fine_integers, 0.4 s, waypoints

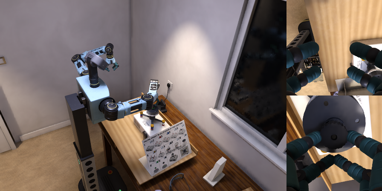R 550 0 360, -1 1 -100, -96 29 1, 30, tips 18 -23 130, 19 23 131, -19 5 125, -19 -6 125. L 332 376 567, 1 0 -100, 99 -14 1, 35, tips 19 25 110, 19 -25 110, -19 -25 110, -19 25 110. Base. Camera -323 -1265 1607, 42 68 -60, 86 -51 3
54993,37,36029,-18762,25198,137,3011,1819,-2331,13015,1857,2300,13056,-1857,509,12512,-1857,-604,12494,33171,37567,56702,23685,20557,38,3452,1859,2534,10959,1857,-2538,11005,-1857,-2538,10971,-1857,2522,10953,0,0,0

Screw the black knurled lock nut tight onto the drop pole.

56344,-1218,36029,-3866,31180,106,1609,1832,-84,12218,1857,-815,11647,-1857,-639,11947,-1857,545,11935,33185,37478,56722,23786,20484,4,3500,1859,2585,10955,1857,-2506,10952,-1857,-2521,10955,-1857,2505,10938,11,-22,2
